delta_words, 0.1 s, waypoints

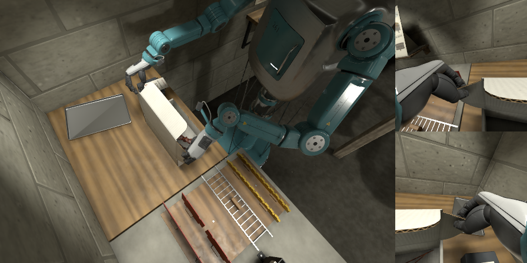R -217 691 575, -1 89 -46, -99 -6 -9, 0, tips 15 38 123, 21 50 123, 4 56 125. L -1 690 288, -43 90 10, 35 6 93, 0, tips 14 -37 124, 20 -49 123, 5 -54 126. Base. Camera 899, 6 87 49, 100 -6 0

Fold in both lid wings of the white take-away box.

R right 25 down 6 away 2 tipnear 8 cw 12 tipright 9t502516494i499492497m500492496 L right 9 down 6 away 25 tipaway 11 ccw 12 tipleft 7t503483494i500507497m500509496 B500500500
